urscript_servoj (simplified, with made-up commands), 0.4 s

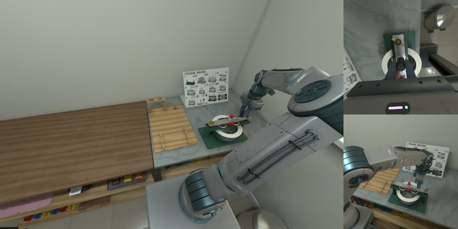R joints 90 32 51 95 -26 67 60, 367 -405 208, 0 3 -100, -100 4 0, 23. Torso joints 532. Base. Head -14 46. Camera 2 130 695, 68 -17 -72, -25 -97 0
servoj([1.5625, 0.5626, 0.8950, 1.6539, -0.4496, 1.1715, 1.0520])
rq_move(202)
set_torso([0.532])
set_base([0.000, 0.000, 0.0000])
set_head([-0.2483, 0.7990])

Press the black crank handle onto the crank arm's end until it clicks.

servoj([1.5579, 0.5684, 0.8910, 1.6531, -0.4514, 1.1678, 1.0539])
rq_move(220)
set_base([0.000, 0.000, -0.0005])
